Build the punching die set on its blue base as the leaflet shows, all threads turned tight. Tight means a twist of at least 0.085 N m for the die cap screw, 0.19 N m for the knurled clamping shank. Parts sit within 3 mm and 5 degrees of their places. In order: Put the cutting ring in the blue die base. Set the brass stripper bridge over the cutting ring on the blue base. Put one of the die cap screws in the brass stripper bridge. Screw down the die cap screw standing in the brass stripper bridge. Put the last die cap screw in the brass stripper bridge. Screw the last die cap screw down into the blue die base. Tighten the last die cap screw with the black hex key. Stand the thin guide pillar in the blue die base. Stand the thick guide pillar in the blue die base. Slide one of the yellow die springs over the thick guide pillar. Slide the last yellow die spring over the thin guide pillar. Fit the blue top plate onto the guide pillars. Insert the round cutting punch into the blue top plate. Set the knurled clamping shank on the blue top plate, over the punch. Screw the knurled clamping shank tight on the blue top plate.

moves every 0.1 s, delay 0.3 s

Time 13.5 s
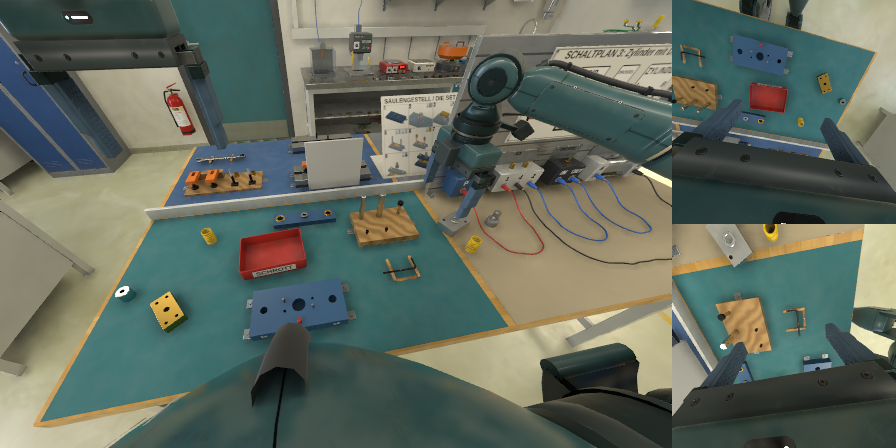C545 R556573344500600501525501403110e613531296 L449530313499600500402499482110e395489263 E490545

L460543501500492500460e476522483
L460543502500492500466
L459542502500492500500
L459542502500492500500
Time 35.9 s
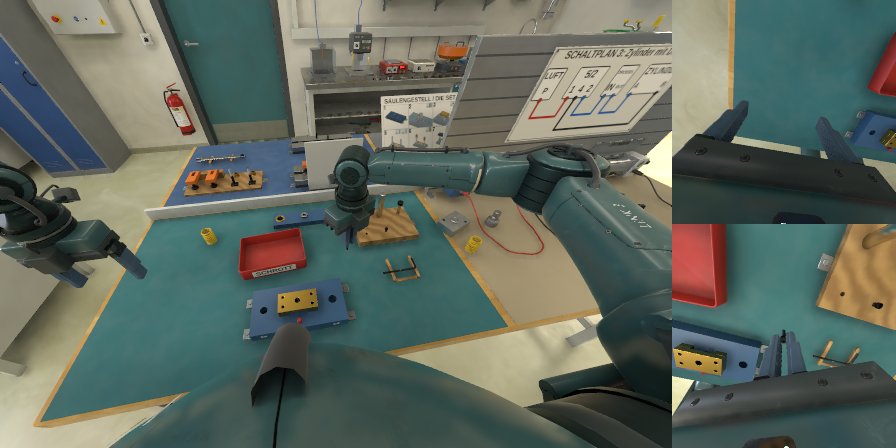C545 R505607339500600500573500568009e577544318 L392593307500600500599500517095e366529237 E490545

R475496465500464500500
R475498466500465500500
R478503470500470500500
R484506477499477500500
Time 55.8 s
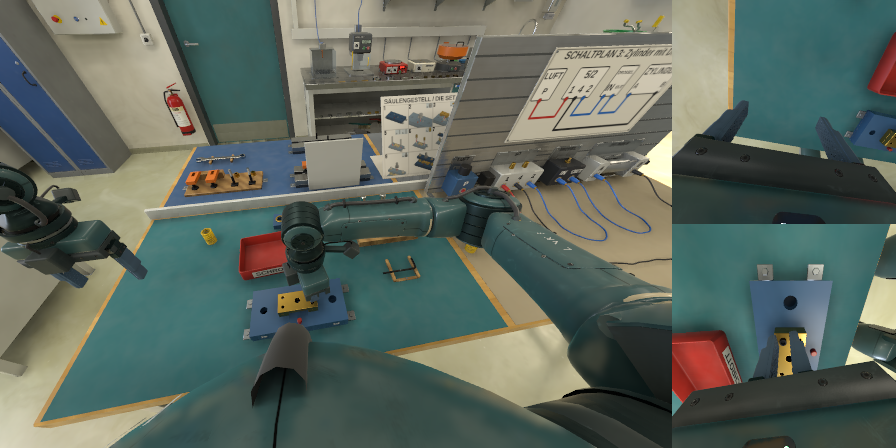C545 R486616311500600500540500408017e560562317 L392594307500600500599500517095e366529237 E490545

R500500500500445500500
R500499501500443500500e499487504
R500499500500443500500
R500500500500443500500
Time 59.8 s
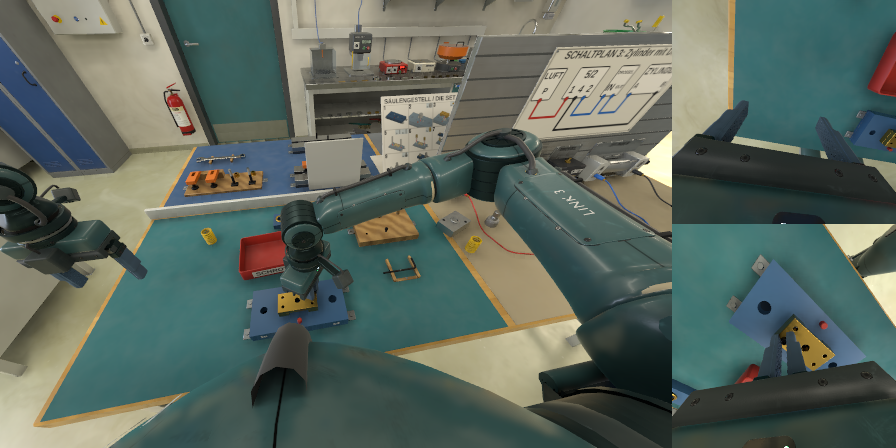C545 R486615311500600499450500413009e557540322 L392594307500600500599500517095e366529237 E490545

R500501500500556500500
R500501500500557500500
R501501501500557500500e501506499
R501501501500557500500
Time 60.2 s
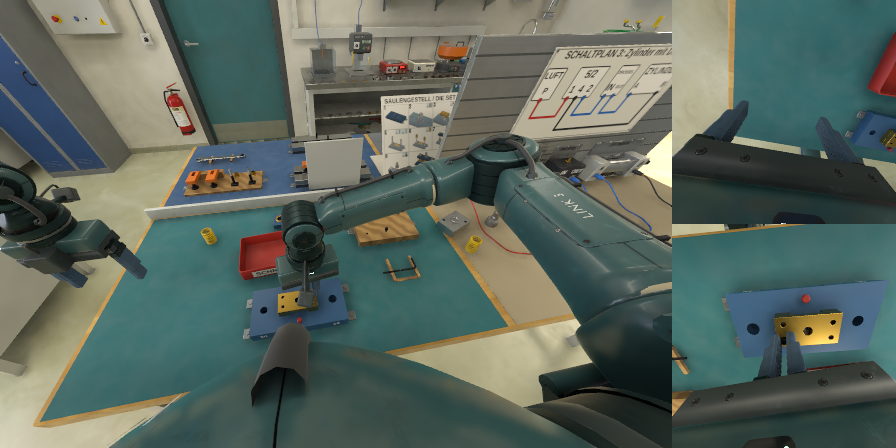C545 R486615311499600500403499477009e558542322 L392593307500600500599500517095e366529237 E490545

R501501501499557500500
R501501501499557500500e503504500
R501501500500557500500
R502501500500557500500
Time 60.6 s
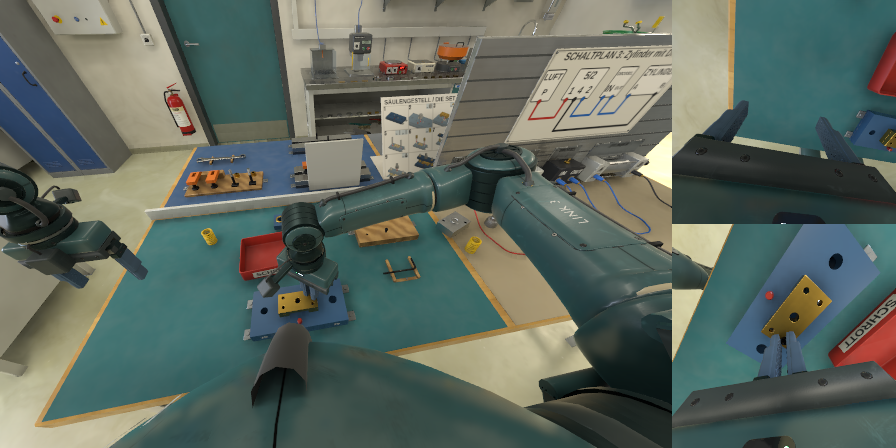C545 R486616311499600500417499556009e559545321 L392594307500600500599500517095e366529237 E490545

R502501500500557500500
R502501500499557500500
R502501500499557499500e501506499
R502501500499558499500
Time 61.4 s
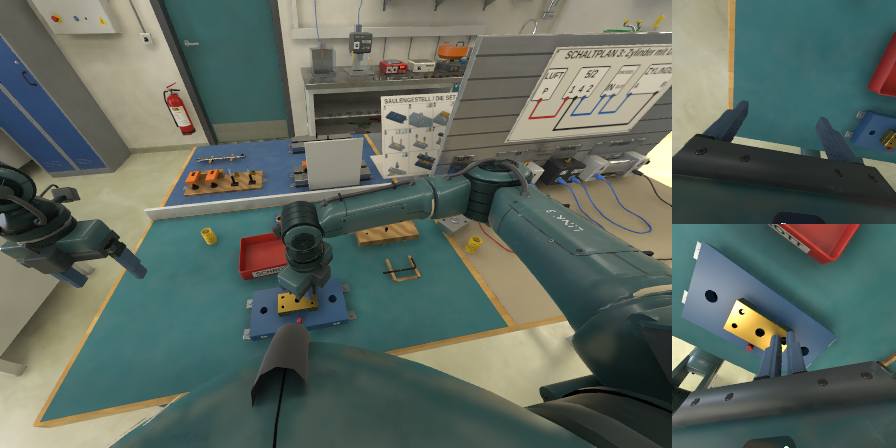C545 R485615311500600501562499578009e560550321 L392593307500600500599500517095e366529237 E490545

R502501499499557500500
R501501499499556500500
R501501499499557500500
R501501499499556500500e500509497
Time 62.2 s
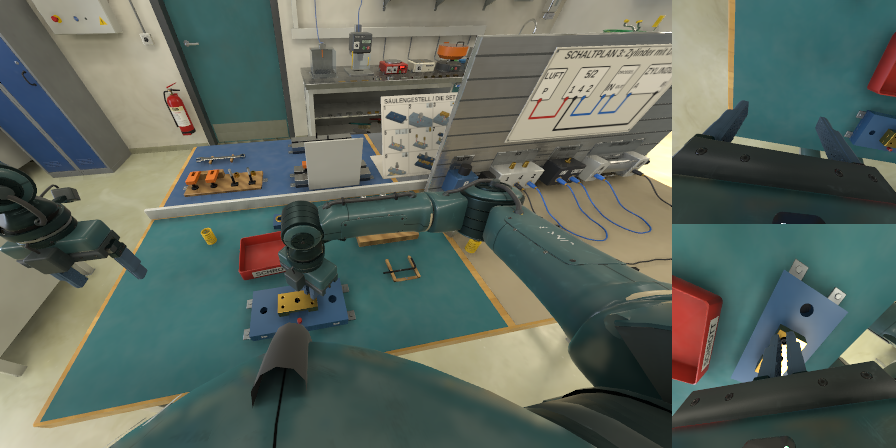C545 R486616311500600500574500432009e560559318 L392594307500600500599500517095e366530237 E490545

hold
hold
R500501499500500499510
R500501499500500499508
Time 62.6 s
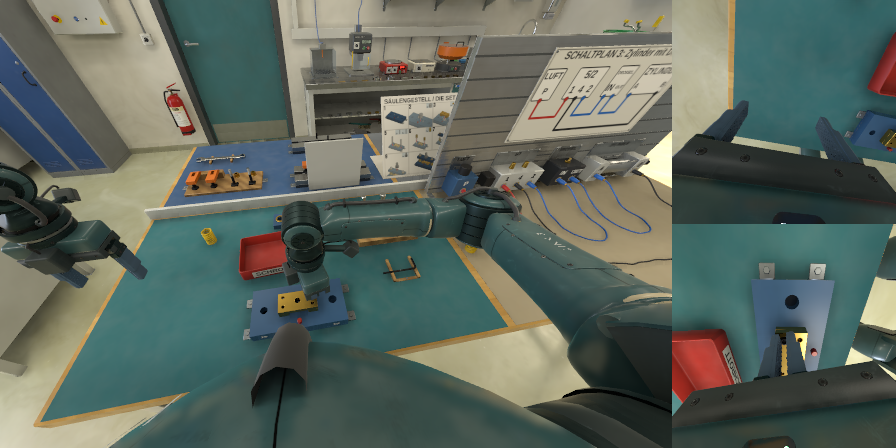C545 R486616311500600500541500409009e561562317 L392594307500600500599500517095e366529237 E490545

hold
hold
R500500500500496500500
R500500500500477500500
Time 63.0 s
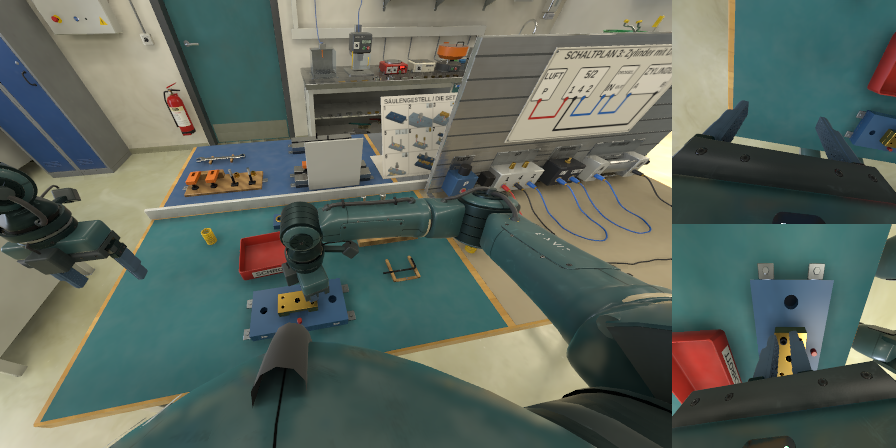C545 R486616311501600500540500408016e560562317 L392594307500600500599500517095e366529237 E490545

R500500500500456500500e501489504
R500500500500445500500
R500500500500443500500
R500500500500443500500
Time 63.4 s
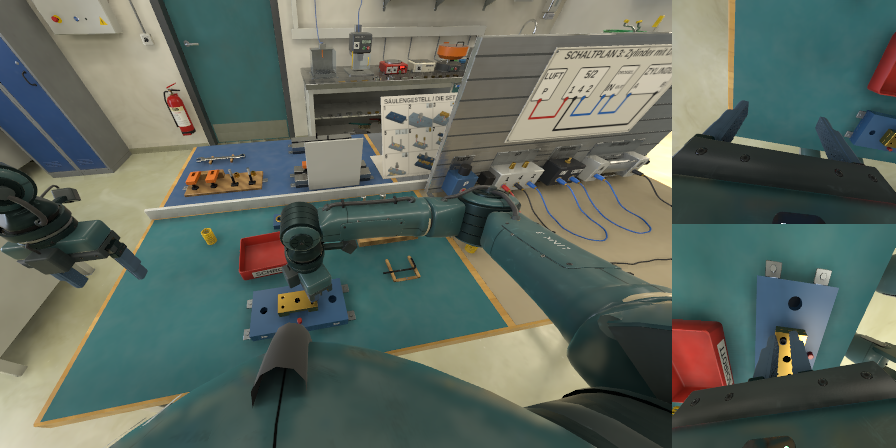C545 R486616311501600500559500419017e560562318 L392594307500600500599500517095e366529237 E490545

R500500501500443500500e500488503
R500500501500443500500
R500500501500444500500
R500500500500443500500
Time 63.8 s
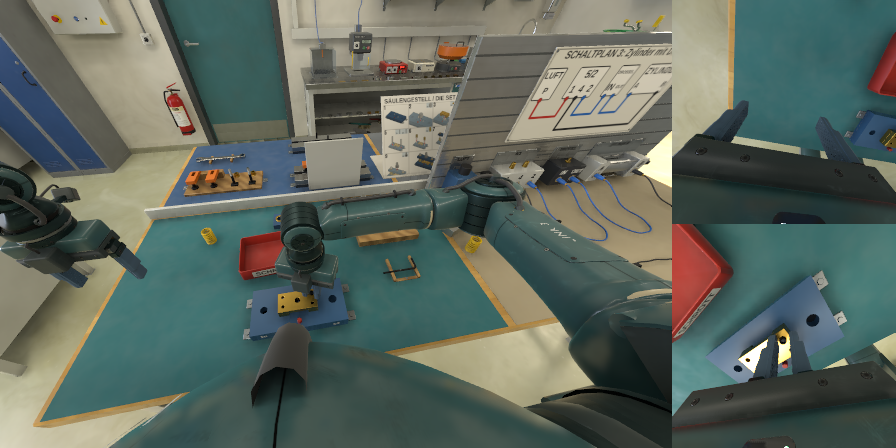C545 R486616311500600500599500488016e560557319 L392593307500600500599500517095e366529237 E490545

R500500500500443500500e500488503
R500500499500443500500
R500500500501443500500
R500500500501443500500
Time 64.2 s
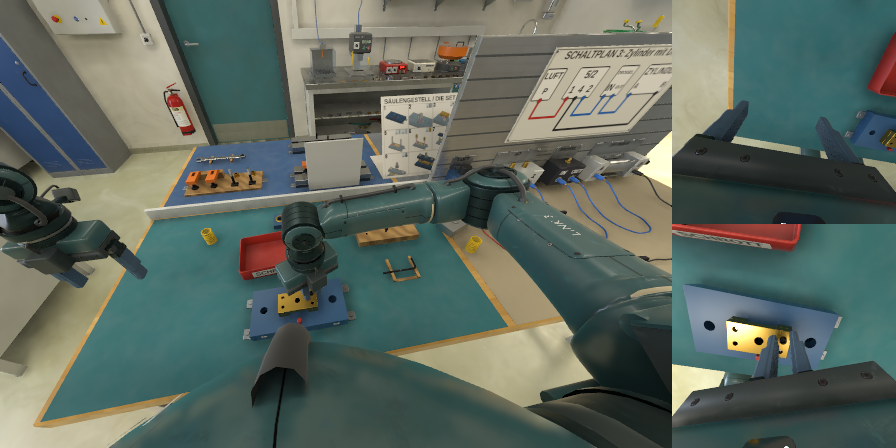C545 R486616311500600500577500564017e560553320 L392594307500600500599500517095e366529237 E490545

R500500500501443500500
R500500500500443499500e497492501
R500500500500443499500
R500500500500443500500
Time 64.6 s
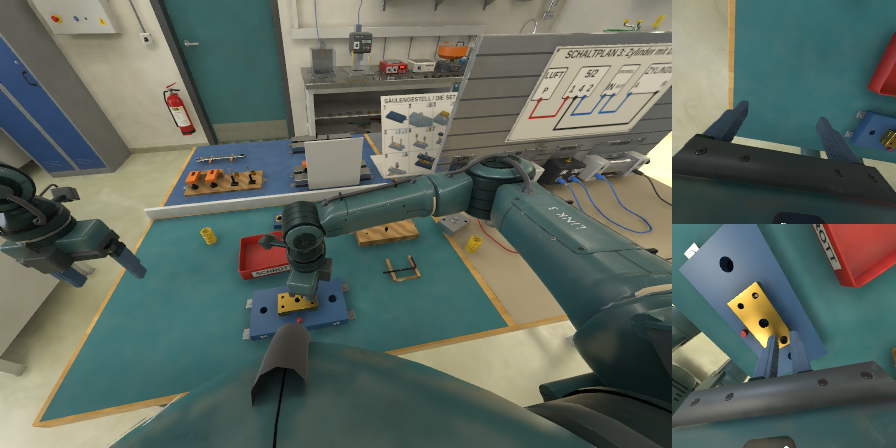C545 R486615311499600501505499600017e560549321 L392593307500600500599500517095e366529237 E490545

R500500500500443500500e498493501
R500500500500443500500
R500500500500443500500
R500500500500443500500e498492501
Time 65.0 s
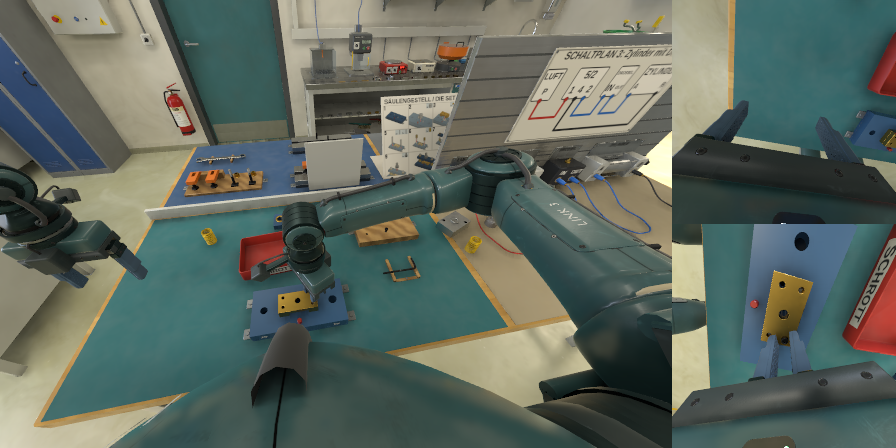C545 R486616311500600500430500572017e559547321 L392594307500600500599500517095e366529237 E490545

R500500500501444500500
R500500500501444500500
R500500500500443500500
R500500500500443500500e497495500
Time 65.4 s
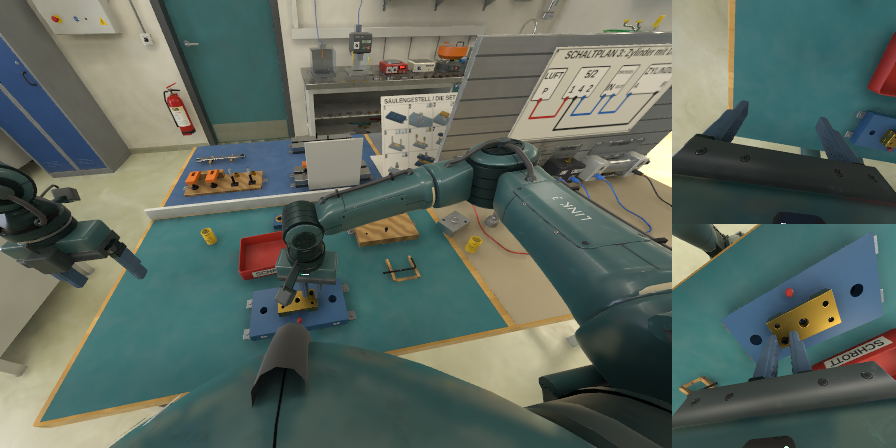C545 R486615311500600499400500498017e558543322 L392593307500600500599500517095e366529237 E490545

R500500500500443500500
R500500500500443500500
R500501500500447500500
R500500500500466500500
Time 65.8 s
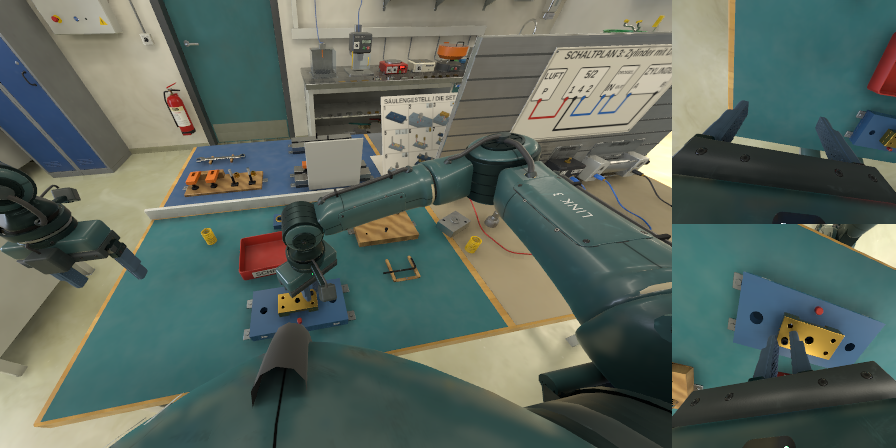C545 R486616311500600500433500426017e558542322 L392594307500600500599500517095e366530237 E490545

R500500500500486500500
hold
R500500500500500500483
hold
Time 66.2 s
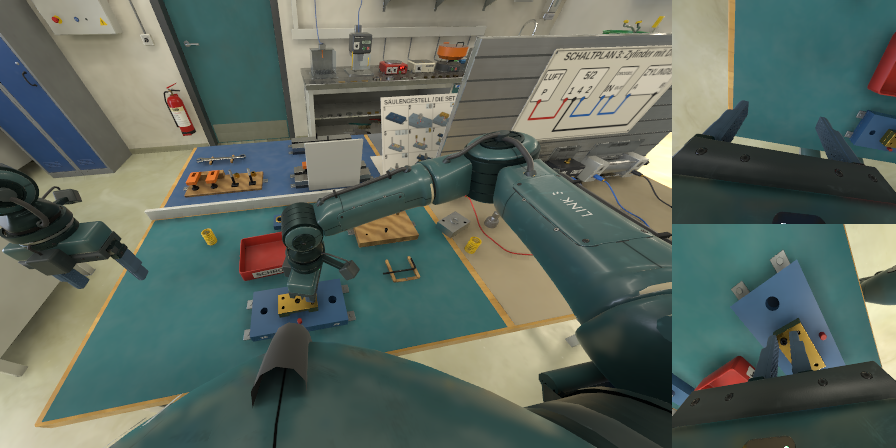C545 R486616311500600499488500401017e557541322 L392594307500600500599500517095e366530237 E490545

hold
hold
R500500500500504500500e498498500
R500500500500522500500e499499500
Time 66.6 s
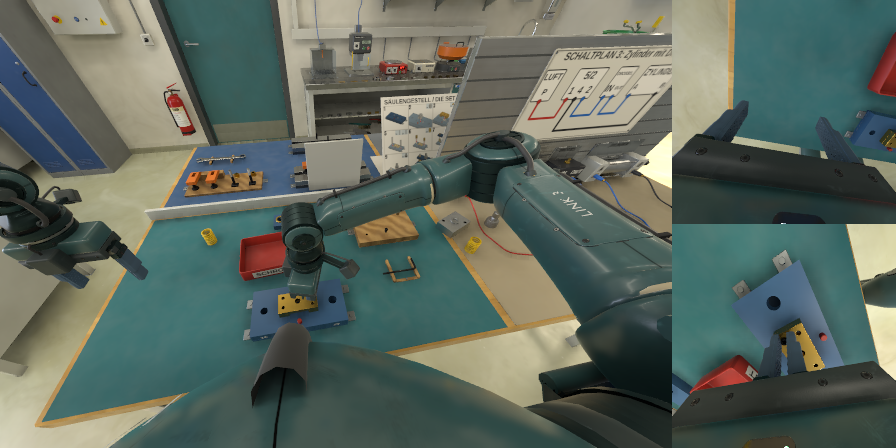C545 R486616311500600500489500401009e557541322 L392594307500600500599500517095e366530237 E490545

R500500500500541500500
R500500500500552500500
R500500500500554500500e502503500
R500500500500554500500
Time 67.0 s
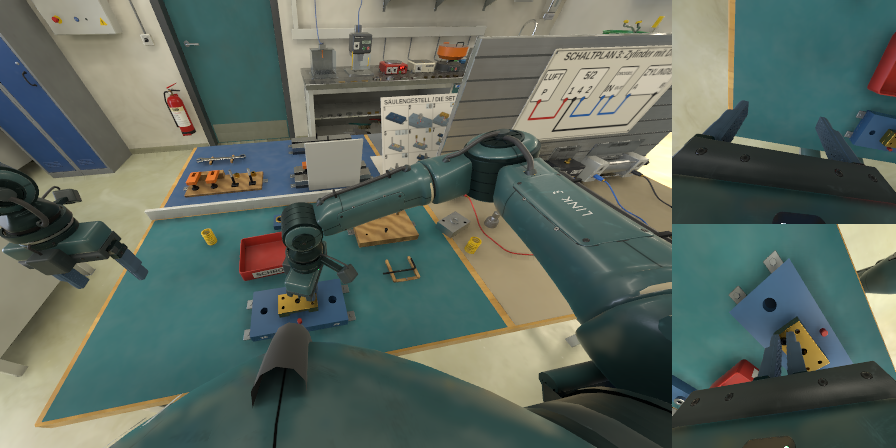C545 R486616311500600500468500405009e557540322 L392594307500600500599500517095e366530237 E490545

R500500500500554500500
R500500500500554501500
R500500500500554501500e504503500
R501500501500554500500
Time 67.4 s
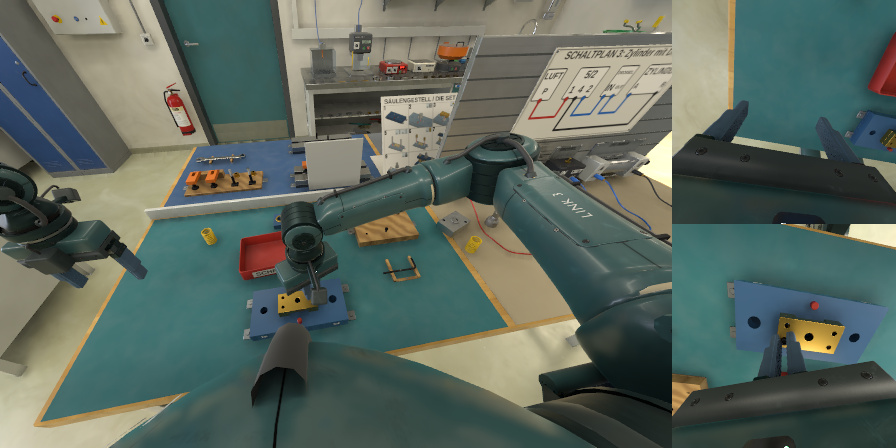C545 R486616311500600500411500454009e558542322 L392594307500600500599500517095e366529237 E490545

R501500501500555500500
R501500501500555500500
R501500501500554500500
R501500500500554500500e501505499
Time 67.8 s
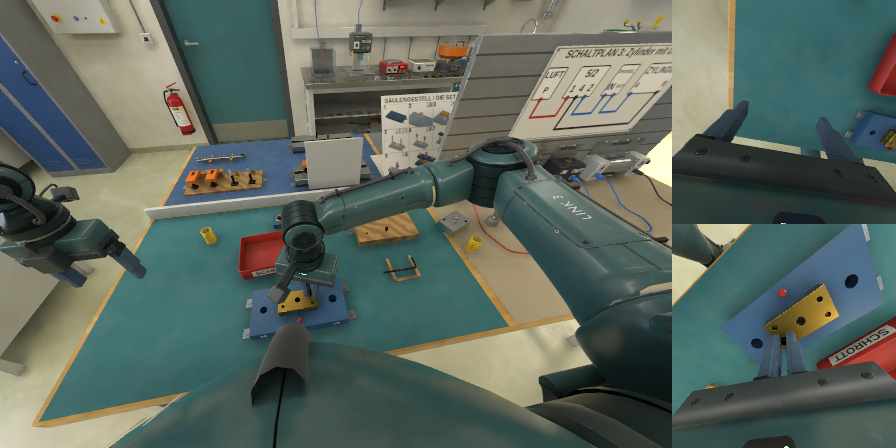C545 R486615311500600500405500530009e558543322 L392593307500600500599500517095e366529237 E490545

R502500500500554500500
R502500500500555500500
R502500500500554500500e502507499
R502500500500555500500
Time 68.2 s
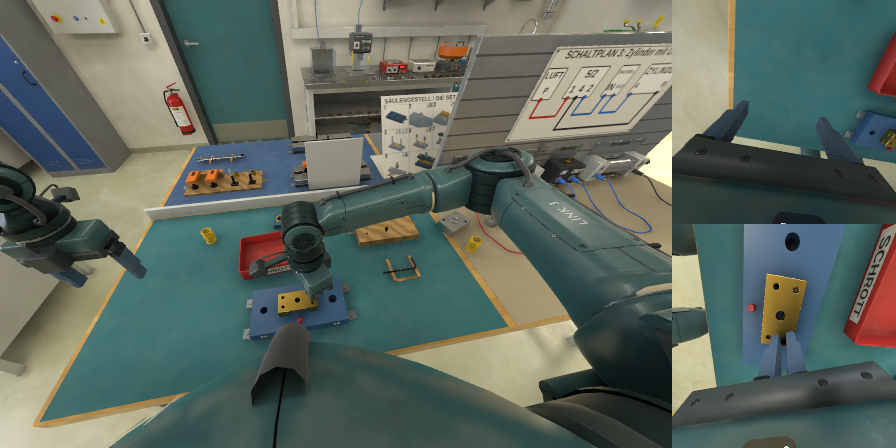C545 R486616311500600500454500589009e559547321 L392594307500600500599500517095e366530237 E490545

R502500500499555500500e502505499
R502500500499554500500
R502500499500554500500
R502500499500554500500
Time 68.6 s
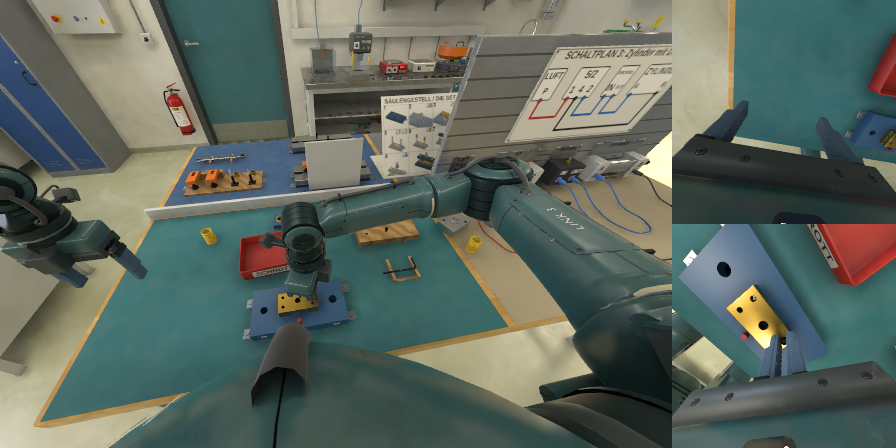C545 R486616311499600501530499595009e559549321 L392594307500600500599500517095e366529237 E490545

R502500499499554500500e501509498
R502500499499555500500
R501500499499555500500
R501500499499554500500e500508498
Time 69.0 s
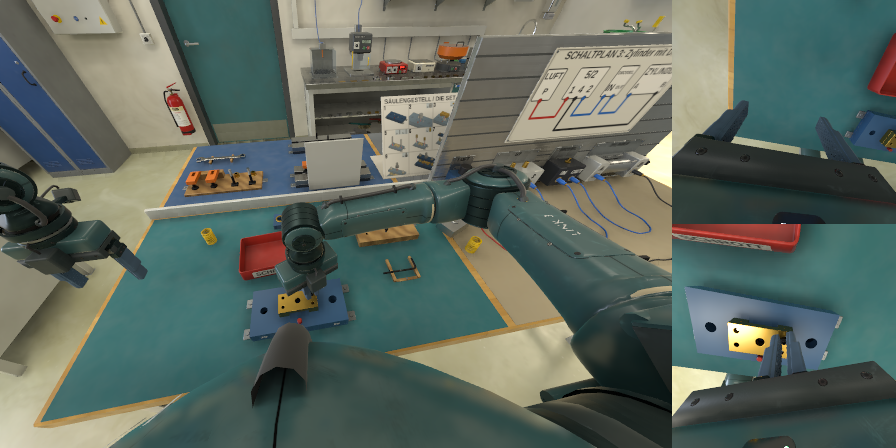C545 R486616311499600501588500547009e560553320 L392594307500600500599500517095e366529237 E490545

R501500499499554500500
R501500499499554500500
R501500499500551500500
R501500500500533500500e500504499
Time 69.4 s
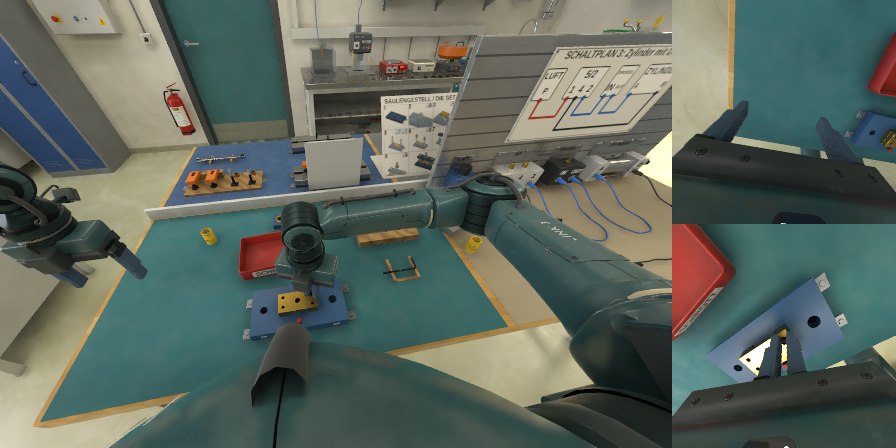C545 R486616311500600501596500471009e560556319 L392594307500600500599500517095e366529237 E490545

R501500499500513500500
hold
hold
R501500499499499499510
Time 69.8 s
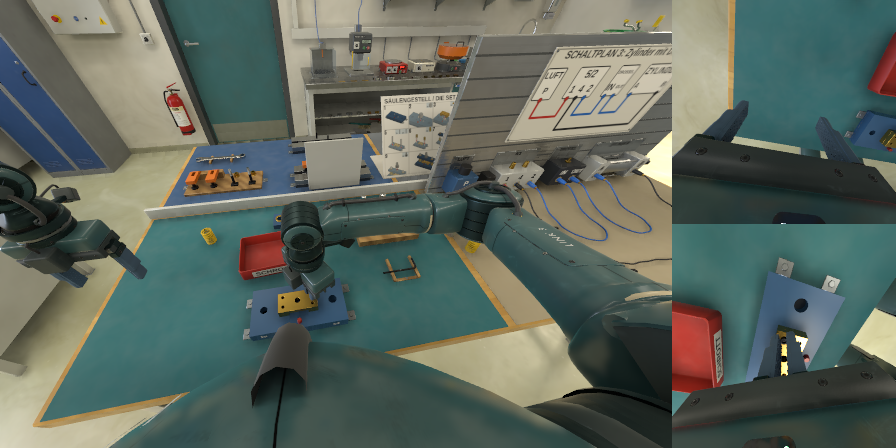C545 R486615311500600500564500423009e560560318 L392593307500600500599500517095e366529237 E490545

R501500499499499499508
hold
hold
hold
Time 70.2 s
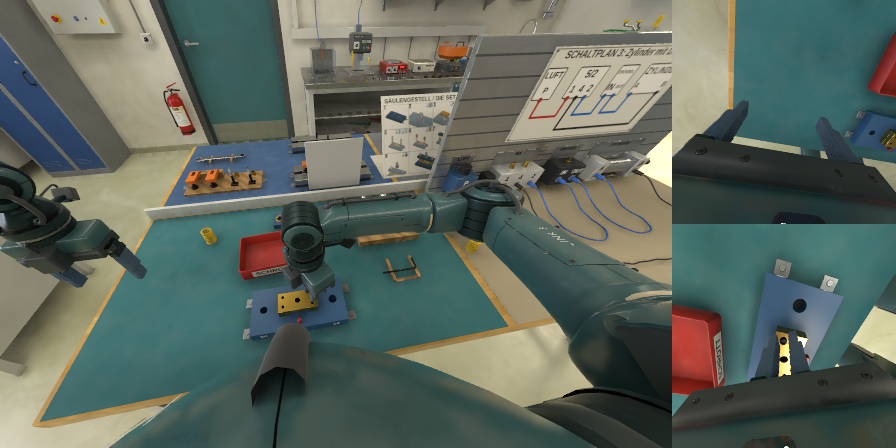C545 R486615311501600500563499423018e560559318 L392593307500600500599500517095e366529237 E490545

hold
R505488506500496500508
R513478514500491500500
R525484526500482500500
R535497537500475500500
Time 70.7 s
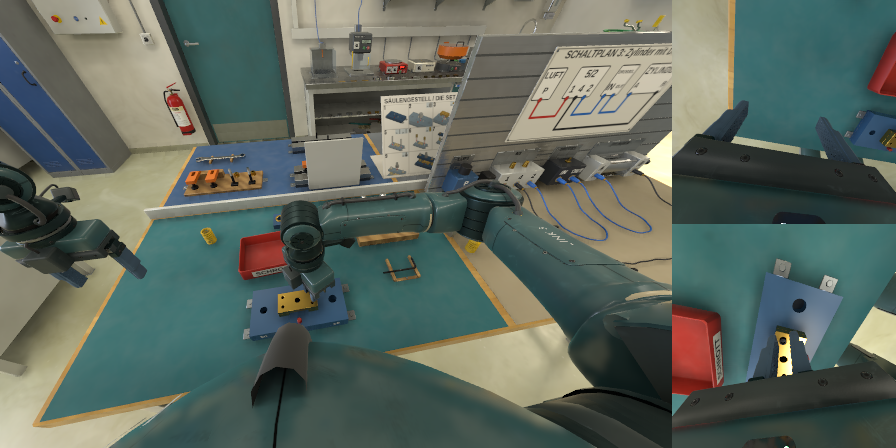C545 R486615311501600500564499423017e560559318 L392593307500600500599500517095e366529237 E490545

R540503543500471500500
R541504543501470500500
R541505544501469500500e531490492
R541505543500469500500e527490492
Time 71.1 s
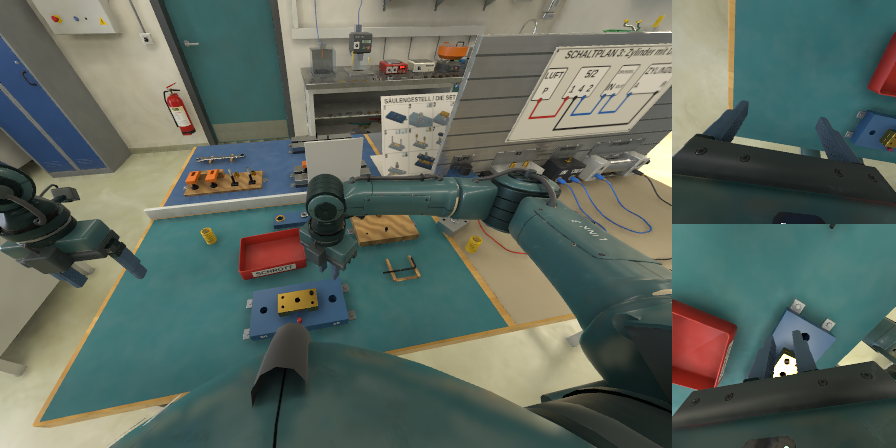C545 R497610323501600500583499444025e570554318 L392593307500600500599500517095e366529237 E490545

R540504543500470500500e521492493
R540504543500470500500
R540504543501470499500
R539505542501470499500
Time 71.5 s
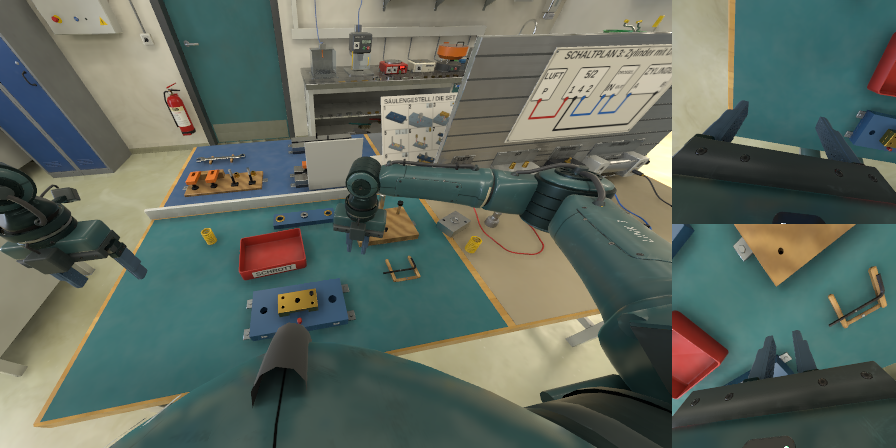C545 R515612341500600500599500485025e583551315 L392594307500600500599500517095e366529237 E490545

R536507538501472500500
R529508531500478500500
R517506518500487500500
hold
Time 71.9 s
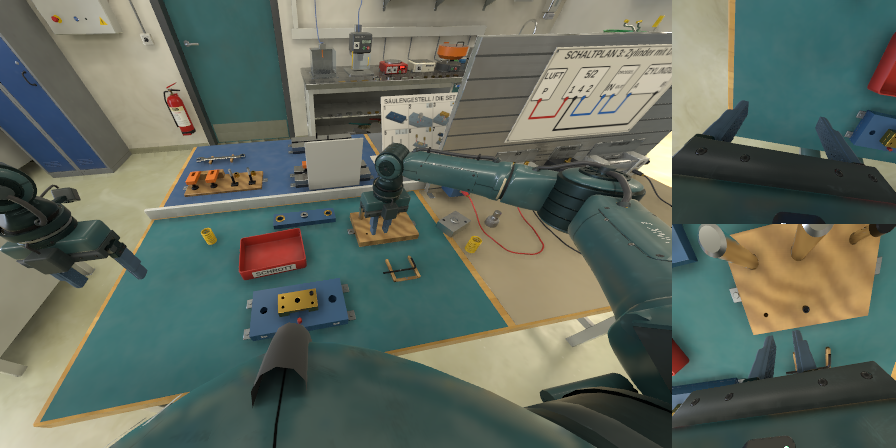C545 R531614359500600500596500527025e589549313 L392594307500600500599500517095e366529237 E490545

R500500500
R500500500501500499500
hold
hold
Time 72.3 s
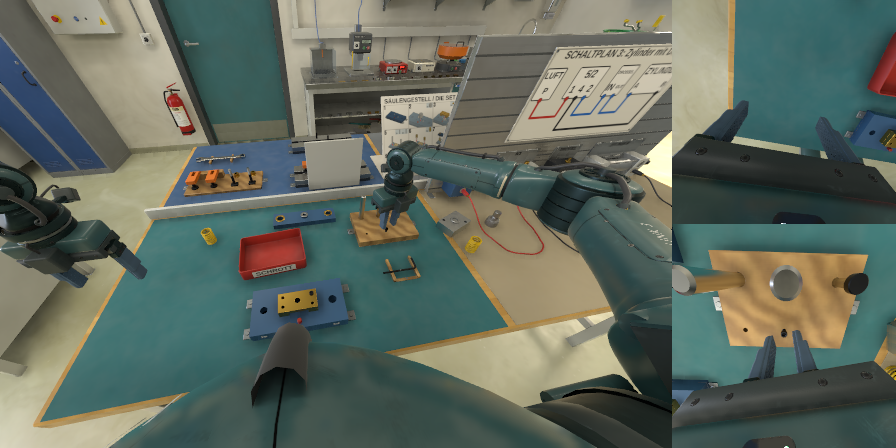C545 R537616366500600500591501542025e589550313 L392593307500600500599500517095e366529237 E490545

hold
hold
hold
R499500499
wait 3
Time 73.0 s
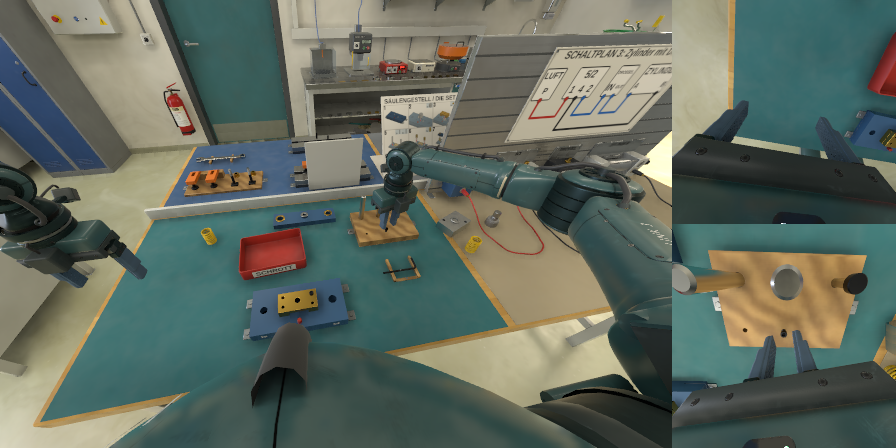C545 R537616366500600501591499542025e589550313 L392593307500600500599500517095e366529237 E490545

R500505501
R501509502499499501500
R501512501
R500511501
R500507500
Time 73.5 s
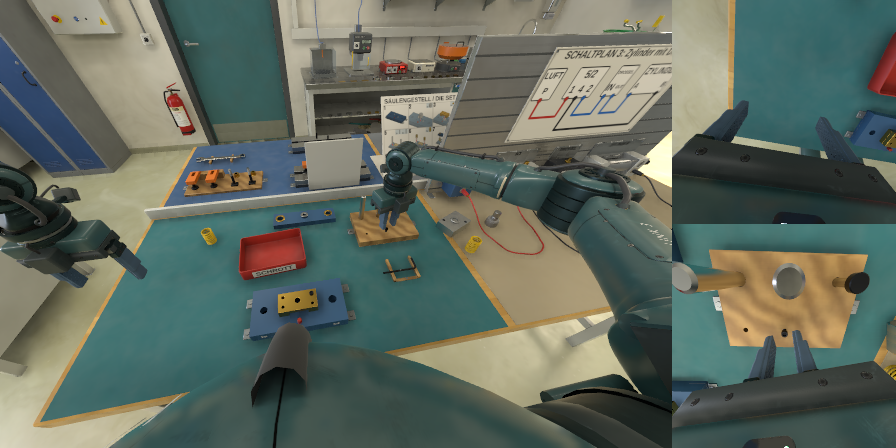C545 R537617366500600501591499542025e589550313 L392593307500600500599500517095e366529237 E490545

hold
hold
R500500500500500500475
hold
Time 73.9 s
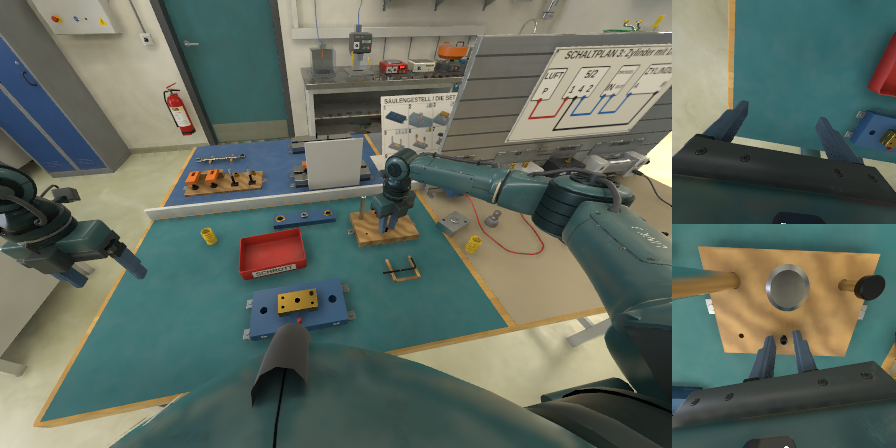C545 R537621366499600500590501543025e588552313 L392593307500600500599500517095e366529237 E490545

hold
hold
hold
hold
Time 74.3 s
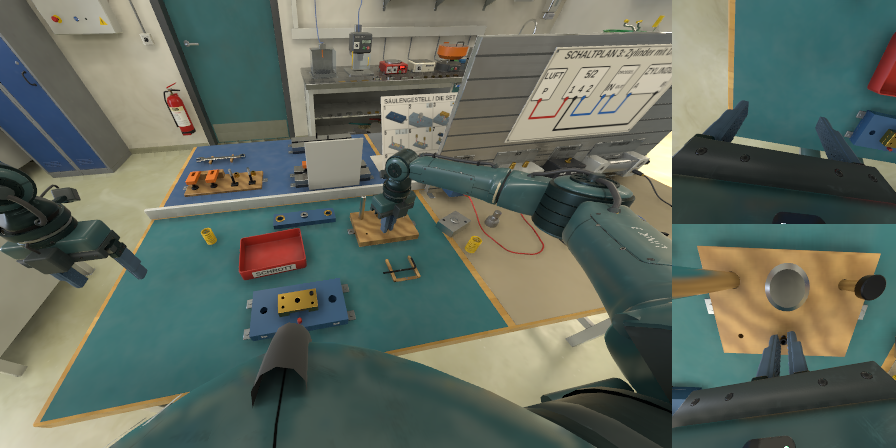C545 R537621366500600500590501543009e588552312 L392593307500600500599500517095e366529237 E490545

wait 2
R500490500
R499479499e503488501
R493473494500494500500e504484501
R486476487500487500500
R474483475500477500500
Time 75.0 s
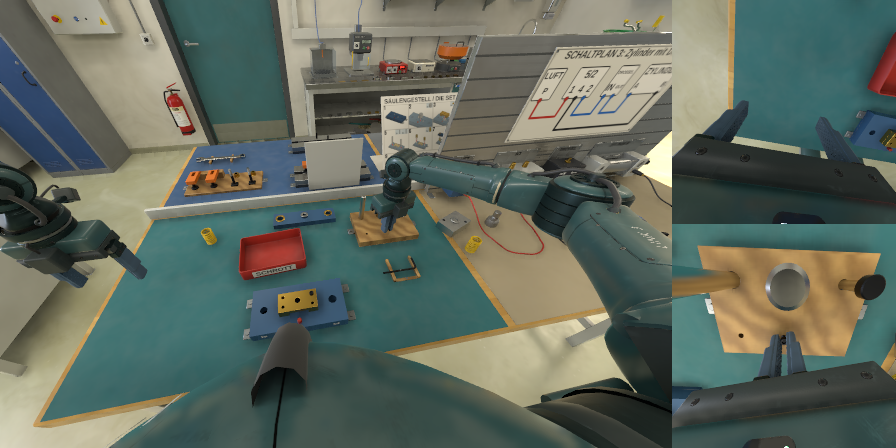C545 R537620366500600500590501543009e588552312 L392593307500600500599500517095e366529237 E490545

R465489467500469500500
R460493462500464500500
R460494462500464499500
R460494462500464500500
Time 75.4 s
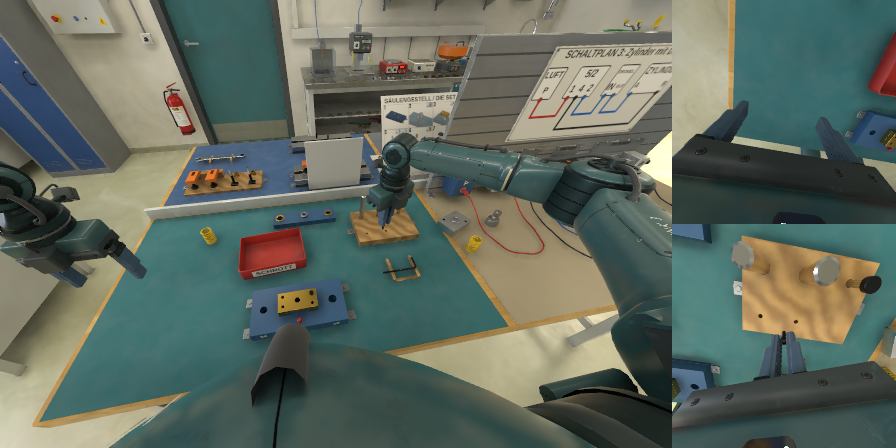C545 R531610360499600500581501558009e589546313 L392593307500600500599500517095e366529237 E490545

R460493462499463500500e478497509
R460493463499464500500e477495509
R460494463500464500500
R460494462500464500500
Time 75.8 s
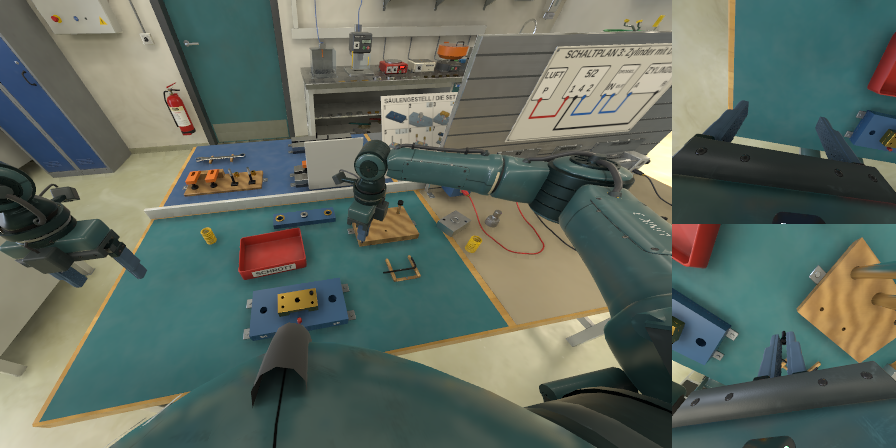C545 R515607344500600500541500591009e584546316 L392593307500600500599500517095e366529237 E490545

R460493461500464500500
R461494462500464500500
R461496463500464500500
R460500463500464500500
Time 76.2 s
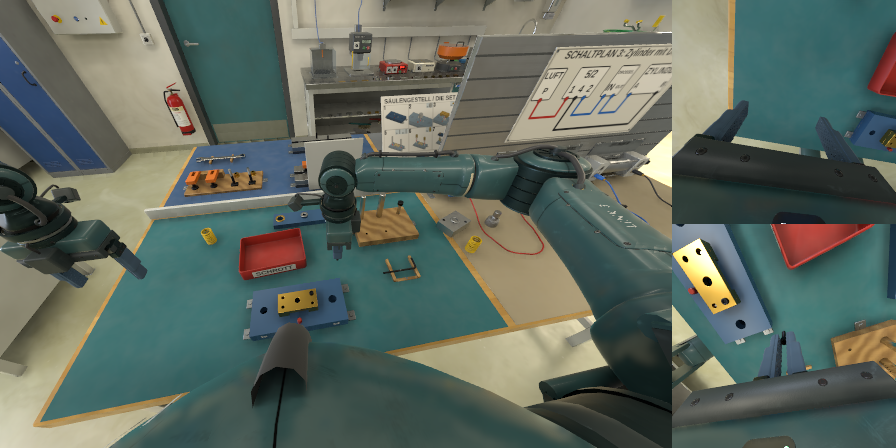C545 R498605329500600500488500599009e572545319 L392593307500600500599500517095e366529237 E490545

R461504464500466500500e456500500
R469509470499472500500e464503498
R478513479499480500500e474505497
R488510489500489501500
